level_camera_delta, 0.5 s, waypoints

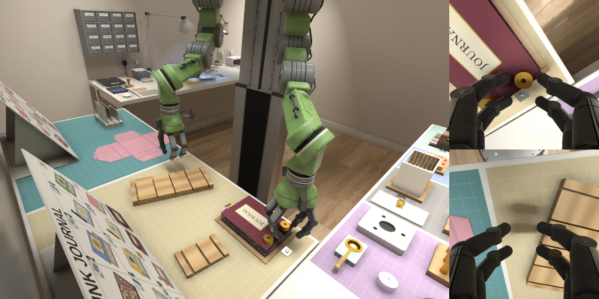R -160 444 750, 0 100 0, 62 0 -78, 34, tips 18 -25 147, 18 25 147, -18 25 146, -18 -25 147. L 182 473 444, 0 100 0, 100 0 7, 34, tips 18 24 146, 18 -26 146, -18 -24 146, -18 25 146. Base. Camera 518, 2 49 87, 100 -5 0

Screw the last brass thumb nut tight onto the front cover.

R500500500500500500501t500499500i500500499m500500500r500501500 L513500512500367500501t500500500i500500500m500500500r500500500 B500500500
